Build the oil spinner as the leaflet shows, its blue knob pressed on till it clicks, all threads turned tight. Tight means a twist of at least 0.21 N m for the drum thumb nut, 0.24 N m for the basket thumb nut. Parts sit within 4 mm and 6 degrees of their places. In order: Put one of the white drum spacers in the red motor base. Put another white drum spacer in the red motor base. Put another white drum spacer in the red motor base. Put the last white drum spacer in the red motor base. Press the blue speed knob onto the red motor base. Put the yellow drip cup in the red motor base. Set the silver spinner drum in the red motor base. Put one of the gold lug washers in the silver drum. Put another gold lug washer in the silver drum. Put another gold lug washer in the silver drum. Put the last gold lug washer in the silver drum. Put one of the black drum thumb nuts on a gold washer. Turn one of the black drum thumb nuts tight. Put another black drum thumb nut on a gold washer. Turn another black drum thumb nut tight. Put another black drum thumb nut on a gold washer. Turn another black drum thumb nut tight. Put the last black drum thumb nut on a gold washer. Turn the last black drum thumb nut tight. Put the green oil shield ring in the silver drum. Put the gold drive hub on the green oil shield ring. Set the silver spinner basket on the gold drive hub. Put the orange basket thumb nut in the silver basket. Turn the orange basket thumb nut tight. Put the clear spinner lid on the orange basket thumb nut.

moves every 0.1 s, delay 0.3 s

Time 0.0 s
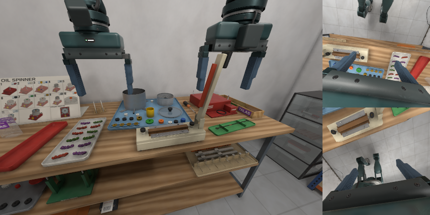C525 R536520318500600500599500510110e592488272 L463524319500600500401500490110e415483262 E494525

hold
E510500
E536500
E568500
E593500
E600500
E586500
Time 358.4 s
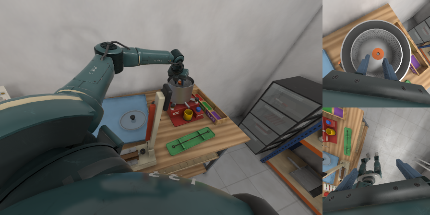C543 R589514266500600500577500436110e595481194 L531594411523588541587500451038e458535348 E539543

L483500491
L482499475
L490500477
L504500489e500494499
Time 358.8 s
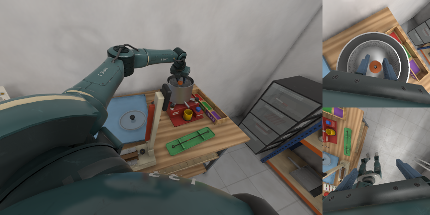C543 R589514266500600500577500436110e594481194 L532595417523588541587500451038e459536348 E539543

L516501509
L518500525
L508500522
L494500510
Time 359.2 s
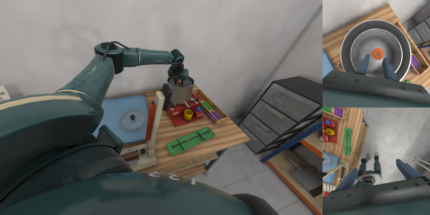C543 R589513266500600501577500436110e595481194 L531594410523588541587500451037e455533348 E539543

L483499491
L482499475
L489500478
L504500490
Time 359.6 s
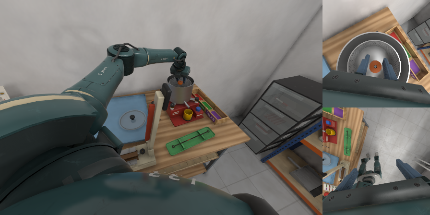C543 R589513266500600500577500436110e594481194 L533594418523588540587500451038e462535348 E539543

L517501509
L518501525
L507502522
L494501510
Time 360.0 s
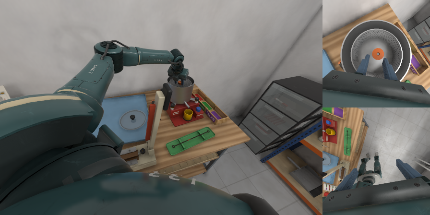C543 R589513266500600500577500436110e595481194 L531594411523588541587500451038e458534348 E539543

L483500491
L482500475
L490500477
L504500489
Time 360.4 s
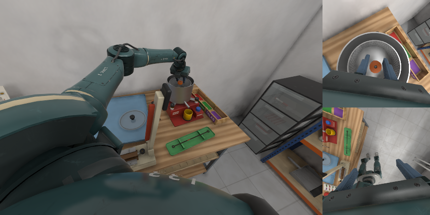C543 R589513266500600500577500436110e594481194 L532594417523588541587500451038e459535348 E539543

L516500510
L518501525
L508500522
L494500510
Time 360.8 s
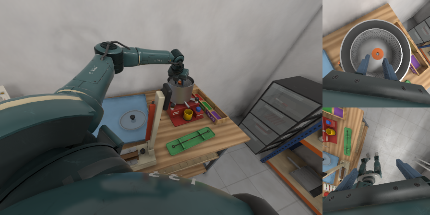C543 R589513266500600501577500436110e595481194 L531594410524588541587500451037e455534348 E539543

L483500491e478491501
L482499475e467488500
L490500477
L504500489
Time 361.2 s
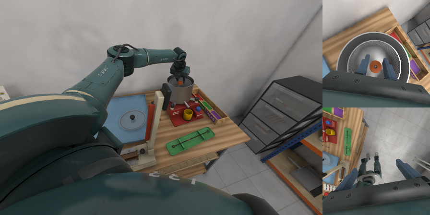C543 R589513266500600500577500436110e594481194 L533595418523588541587500451038e462536348 E539543

L516501510
L518501525
L508500522
L494499510
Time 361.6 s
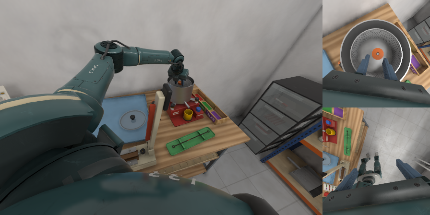C543 R589513266500600500577500436110e595481194 L531595411523588541587500451038e458534348 E539543

L483499491
L482499478
L491500488
L504500503
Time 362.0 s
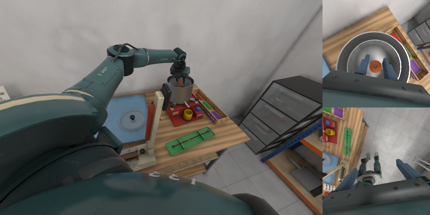C543 R589514266500600500577500436110e594481194 L532595417524588540587500450038e459535348 E539543

L507501507
hold
hold
hold
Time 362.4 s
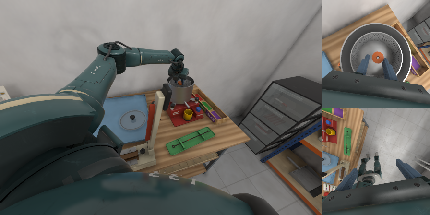C543 R589513266500600501577500436110e595481194 L531594413524588541587500451038e457534348 E539543

hold
L501501500500500500463
hold
L500500500
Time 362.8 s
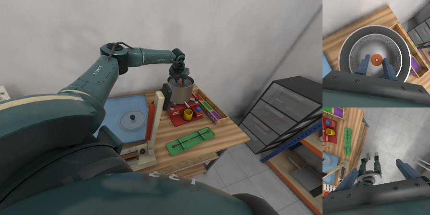C543 R589514266500600500577500436110e594481194 L532595414523588541587500451037e458535348 E539543

hold
hold
hold
L499500501500501500500
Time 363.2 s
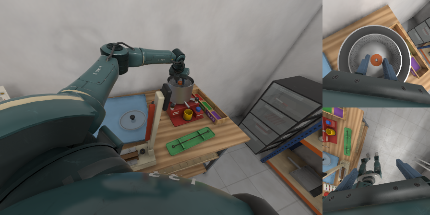C543 R589514266500600500577500436110e594481194 L532595414523588541587500451037e458535348 E539543

L499500501500505500500
L500500501500510500500
L500500501500513500500
L500500501500513500500
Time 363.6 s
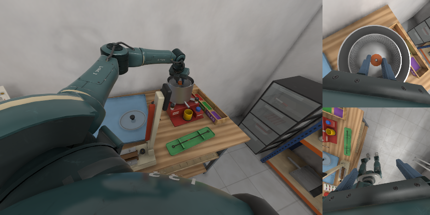C543 R589514266500600500577500436110e594481194 L532595414524588541587500450031e458535348 E539543

hold
L499500501501503500500
hold
hold
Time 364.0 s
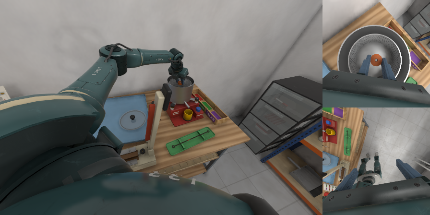C543 R589514266500600500577500436110e594481194 L532595414530589536577500436031e457536348 E539543

L500500500500507500500
L500500500500512500500
L499500500500509500500
hold
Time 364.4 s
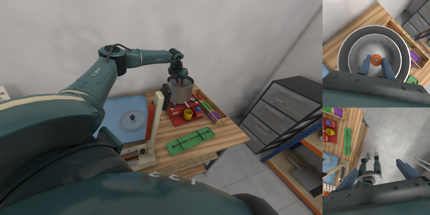C543 R589514266500600500577500436110e594481194 L532595414531588535576500435031e456537348 E539543

hold
L499500500500501500515
hold
hold
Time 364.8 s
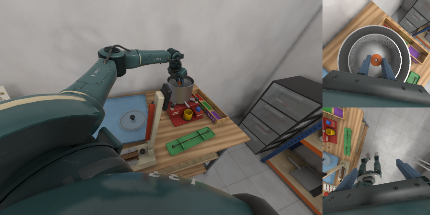C543 R589514266500600500577500436110e594481194 L532595414534588533569500428030e455537348 E539543

hold
L501497500
L501485500
L498471499499500500505
